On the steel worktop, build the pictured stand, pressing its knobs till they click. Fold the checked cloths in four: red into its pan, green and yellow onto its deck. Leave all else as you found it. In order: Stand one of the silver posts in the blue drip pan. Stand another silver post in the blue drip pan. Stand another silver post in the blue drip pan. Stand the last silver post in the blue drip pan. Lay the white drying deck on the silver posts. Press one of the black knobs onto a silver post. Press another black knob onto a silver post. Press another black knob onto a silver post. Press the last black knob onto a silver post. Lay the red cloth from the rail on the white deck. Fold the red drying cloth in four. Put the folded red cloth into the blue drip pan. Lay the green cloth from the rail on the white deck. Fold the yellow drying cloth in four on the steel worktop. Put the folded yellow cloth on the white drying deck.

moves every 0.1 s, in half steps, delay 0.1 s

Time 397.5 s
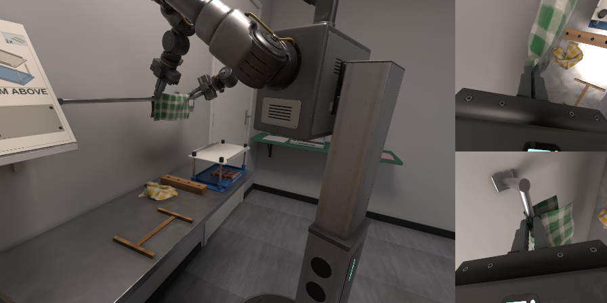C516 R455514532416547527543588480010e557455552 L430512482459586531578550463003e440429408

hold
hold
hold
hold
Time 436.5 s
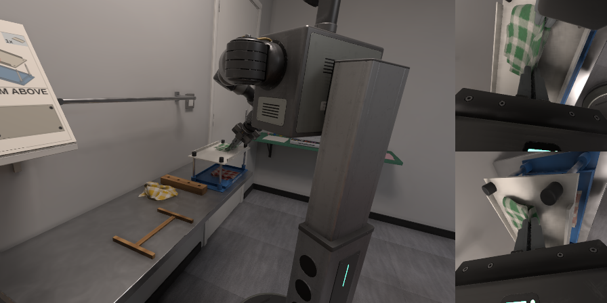C516 R521576563435576506571563467003e619490563 L513576544453577543571562466004e500487497

hold
hold
hold
R500500500500500500510 L501500498500500500510
R501500498500500500506 L501500498500500500506
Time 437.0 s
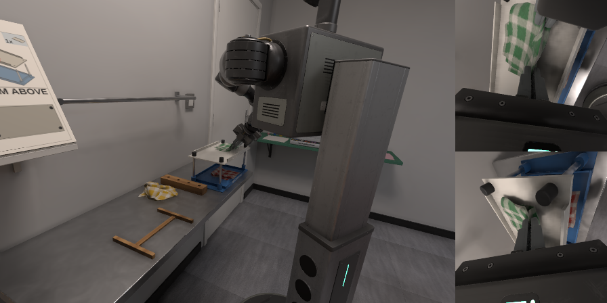C516 R522577562435576506570563467003e621491563 L513577544452576544570563467004e502488497

hold
hold
R500500500500500500511 L500500500501500498507
hold
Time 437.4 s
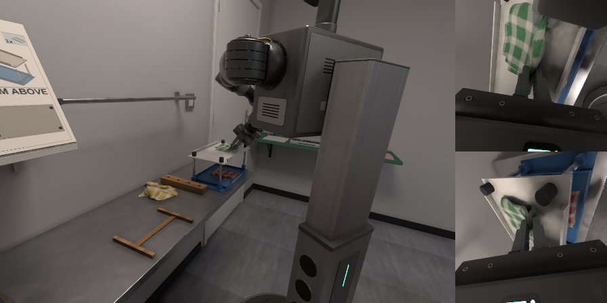C516 R522577562435576506570563467009e621491563 L514577544452576544570563467009e502488497

R500502500500500500515 L501502498500500500515
R501502498e496496500
R503502499501500498500 L504502497498500499500
R501500498
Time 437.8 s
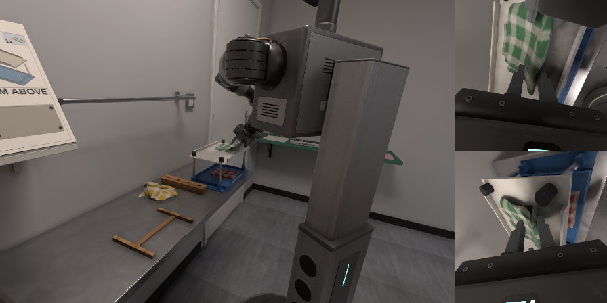C516 R522577562435576506570563467024e621491563 L514577544452576544570563467024e502488497

hold
hold
L500500500
hold
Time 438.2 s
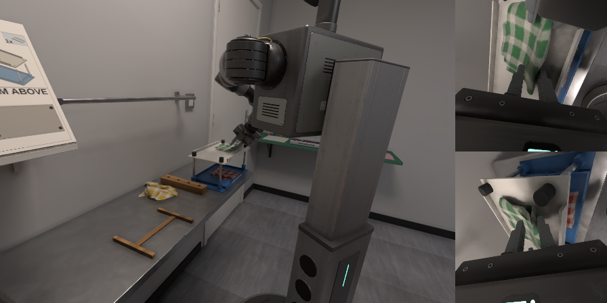C516 R523577562435576506571563467024e620490563 L514577544453577543570562466024e502488497

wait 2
R503500499497500496500 L501502498498500495500e491492500
R505500498495500491500 L504502497496500489500
R506500496492500485500 L505500498494500486500
R506500496492500480500 L508500497493500483500
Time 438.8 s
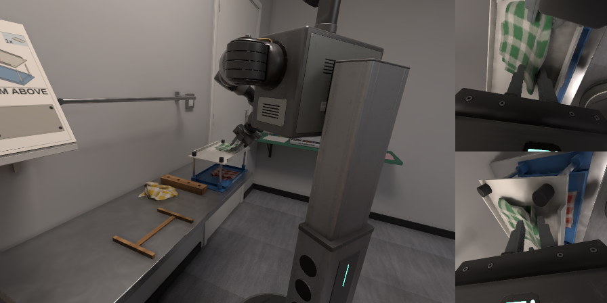C516 R523577562437578505572560466024e620489564 L514578543455579542572560465024e501487497

R507502495490500480500 L509500495492500480500
R509500495490500480500 L507502495493500479500
R509502495490500480500 L509502495491500478500
R509500495492500480500 L506502496490500480500
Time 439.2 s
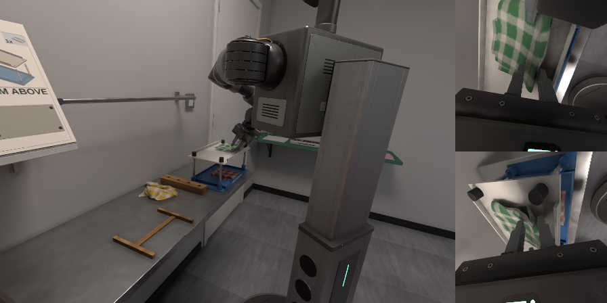C516 R525578561448585500579548462024e614485563 L516578543465586538579548463024e494486496

R506504496492500480500 L508502497490502480500
R506504496490500480500 L505504498492502480500
R504504497490500480500 L505506498492500480500
R504504497490500480500 L504506497490500480497
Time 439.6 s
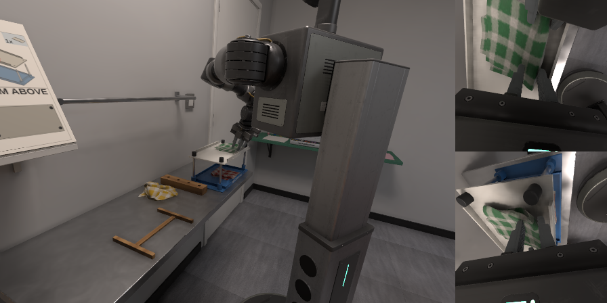C516 R526578560459591494585535460024e608482563 L518578542478592532584535459024e486486495

R504504497492500480500 L504504495490500480500
R505504498492500480500 L504504497490500480500
R505506498490500480500 L504506497492500480500
R504508497490500480500 L503508499492500480500
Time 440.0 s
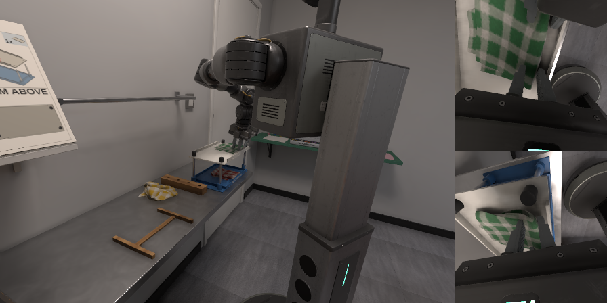C516 R527579560472595488588521458024e600480561 L518579542491596526588520458021e479487493

R502510496492500480500 L503510499493500483500
R501508498494500484500 L503508499494500486500
R500506500 L501504498495500491500e489500495
hold
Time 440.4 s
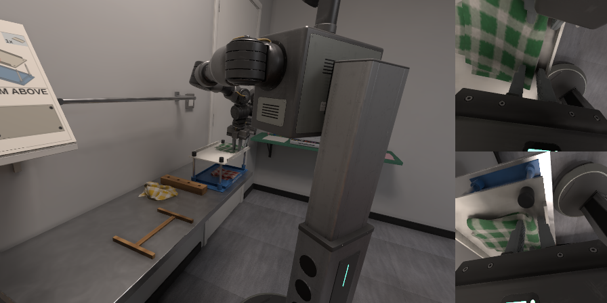C516 R527581559484597482590507457024e591480558 L519581541502598521590507457021e475490491

hold
hold
hold
hold
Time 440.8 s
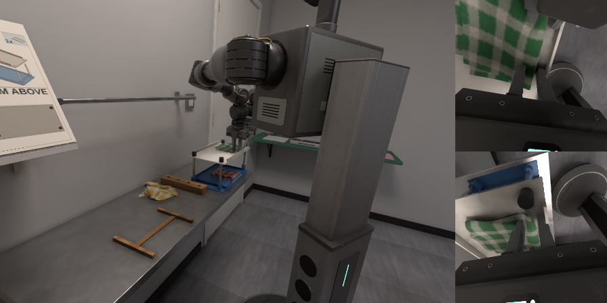C516 R528581560485597482590505457024e590481558 L519581541504598520590505457021e474489491

hold
L500500500
hold
hold
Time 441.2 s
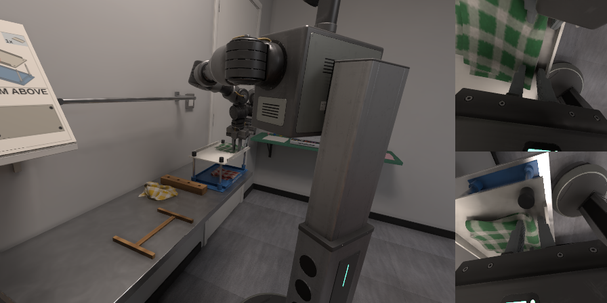C516 R527581560485597482590505457024e590481558 L519581541504598520590505457021e474489491

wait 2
R498484499 L500484500
R498466499503498504500 L498468499501500503500
R499450497506494505500e516456503 L490450493503506508500
R503448493511488505500 L481446484504512511500
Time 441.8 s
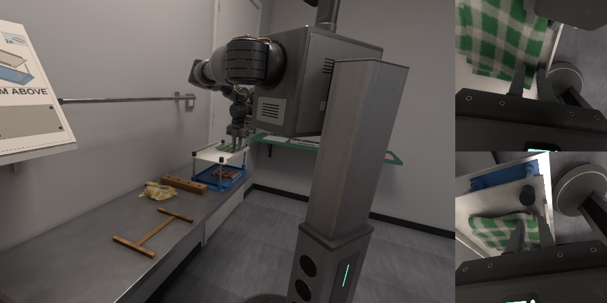C516 R527578560485597482590506457024e591479558 L519578542503598520590506457021e474487491

R506454487514480502500 L469452472506520512500
R508466484520472501500 L458464462505526513500
R506474483522468500500 L452472457505530513500
R507476481522468500503 L451472459505530513503e457464475
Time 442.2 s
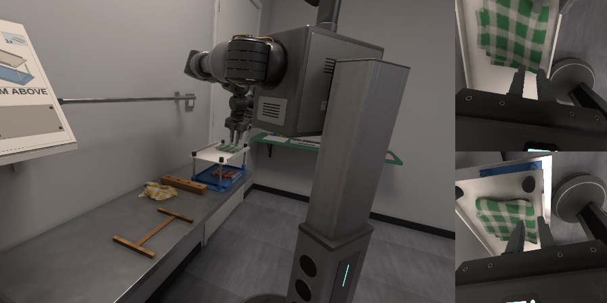C516 R528569558484598490594512470024e593469558 L514569537498597523583515447021e469480488

R507476481522468500500 L452472457505530513500e456464472
R510476480522468500500 L455472456506530514500e458464471
R509474482525468499500 L455472456506530514500e453464464
R507476481523468498500 L454472458505530513500
